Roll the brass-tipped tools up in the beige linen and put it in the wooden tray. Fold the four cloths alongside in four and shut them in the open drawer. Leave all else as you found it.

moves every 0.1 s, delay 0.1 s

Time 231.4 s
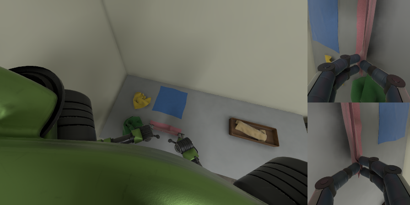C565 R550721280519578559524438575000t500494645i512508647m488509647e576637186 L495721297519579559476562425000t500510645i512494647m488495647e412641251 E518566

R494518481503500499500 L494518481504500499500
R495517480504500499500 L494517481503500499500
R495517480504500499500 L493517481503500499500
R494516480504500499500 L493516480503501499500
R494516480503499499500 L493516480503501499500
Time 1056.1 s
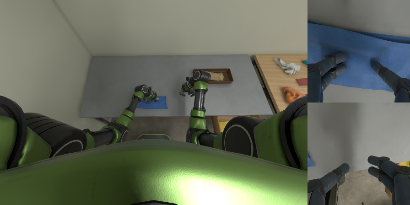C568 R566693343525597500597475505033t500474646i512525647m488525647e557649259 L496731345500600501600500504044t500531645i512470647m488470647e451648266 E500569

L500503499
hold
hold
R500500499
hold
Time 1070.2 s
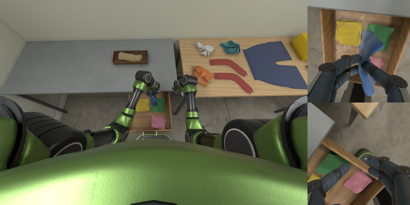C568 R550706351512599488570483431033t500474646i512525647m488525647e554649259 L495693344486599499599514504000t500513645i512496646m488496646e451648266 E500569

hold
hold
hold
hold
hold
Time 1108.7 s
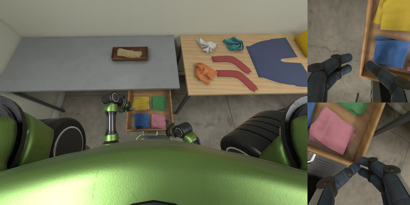C568 R533714285511591539582469548000t500494646i512507647m488505647e585631202 L445701315479598500598521502024t500521645i512480646m488480646e447648229 E500569

R489509482504483495500t500507496i500495498m500494497 L485497500500500502500
R489510481504484495500t500502499i500499500m500498499 L485497500500500502500
R488511482504484495500m500498499 L485497500500500502500
R489512482504484495500 L485497499500500502500
R489512484504484495500 L486498499500500502500
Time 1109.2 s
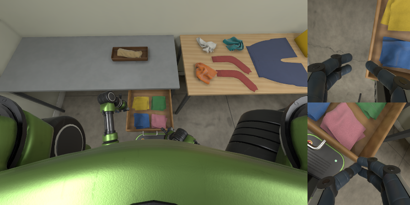C568 R529718278508588548566460563000t500496645i512506646m488504646e603631218 L439700314477597500597523502024t500521645i512480646m488480646e448648229 E500569

R490513485504484495500 L486498499500500502500
R490514487504484495500 L486498499500500502500
R492516488504483495500 L485498500500500502500
R494517490504484494500 L485499499500500502500
R496520494505486495500 L484499499500500502500
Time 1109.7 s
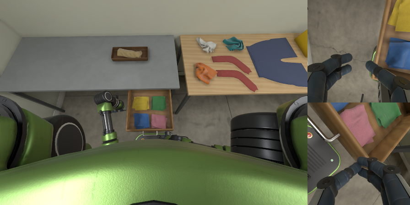C568 R525724272502584554547451574000t500496645i512506646m488504646e608633237 L433699314474597500597526502024t500521645i512480646m488480646e450648230 E500569

R496522497505489496500 L484500499500500502500
R498526500505493498500 L484500499500500502500
R498528502505496499500 L485500499500500502500
R499529503504499500500 L486500499500500502500
R500529504504500500500 L488499499500500502500
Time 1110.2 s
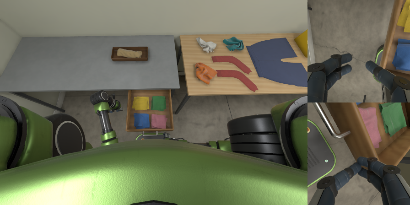C568 R523734271498580560533444576000t500496645i512506646m488504646e605636246 L426699314472596500596528502024t500521645i512480646m488480646e451648232 E500569

R500527505503500500500 L490499499500500502500
R500524505503500500500 L491500499
R499518504 L493500499
R500512502 L495500499
R499506501 L497500500500500501500
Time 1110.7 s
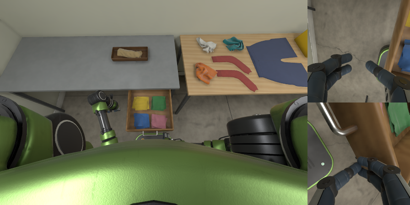C568 R523744273498577564533440573000t500496645i512506646m488504646e599639247 L422699314470595500595530502024t500521645i512480646m488480646e451648233 E500569

R500503500
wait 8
L500499499
hold
hold
hold
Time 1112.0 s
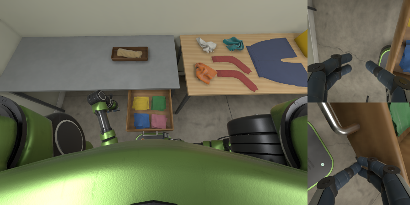C568 R523746274498577564533440573000t500496645i512506646m488504646e598640247 L421699314469595500595531502024t500521645i512480646m488480646e451648233 E500569

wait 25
R500500501501500500500
R500500502
R500500504
R500499505501500500500
R499499506502500500500
R499500507
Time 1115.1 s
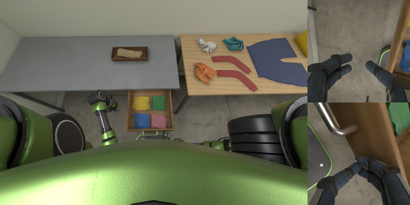C568 R523746275498576565533439572000t500496645i512506646m488504646e598640246 L421699314469595500595531502024t500521645i512480646m488480646e451648233 E500569

R500500507502500500500
R500500507502500500500
R500500507502500500500
R500500508502500500500t500502499i500501500
R500500508
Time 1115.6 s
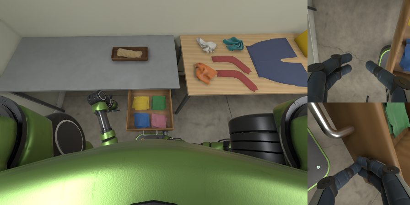C568 R523746278498574567533437570000t500496645i512504646m488504646e597640243 L421699314469595500595531502024t500521645i512480646m488480646e451648233 E500569

R500500508502500500500
R500500507
R500500507502500500500
R499500507
R499500508502500500500
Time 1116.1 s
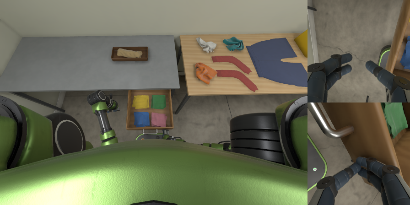C568 R523746281498573569533435569000t500495645i512504646m488504646e596640241 L421699314469595500595531502024t500521645i512480646m488480646e451648233 E500569

R499500508
R499500508502500500500
R499499508
R499499508502500500500
R499499508
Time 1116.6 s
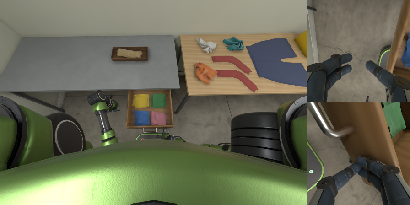C568 R523746284498571571533434567000t500495645i512504645m488504646e594641238 L421699314469595500595531502024t500521645i512480646m488480646e451648233 E500569

R499500507502500500500
R500500506
R500500504
hold
hold
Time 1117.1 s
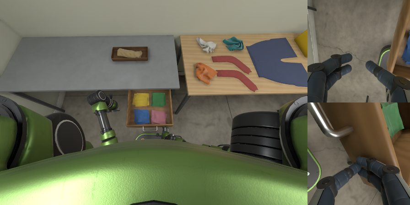C568 R523746287498569572533432566000t500495645i512504646m488504646e593641236 L421699314469595500595531502024t500521645i512480646m488480646e451648233 E500569

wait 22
R500500502
R500500503501500500500
R499500506
R499500509502500500500
R499500514503500500500
